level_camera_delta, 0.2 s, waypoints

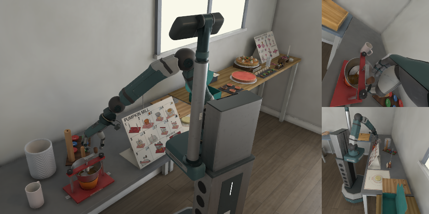R -287 841 1118, 0 100 0, -98 0 -22, 38, tips 15 20 124, 24 74 125, 6 73 125. Base. Camera 1039, 1 48 87, 100 -2 0

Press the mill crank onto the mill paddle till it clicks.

R500500500500501500502t500498500i500501500m500502500 B500500500
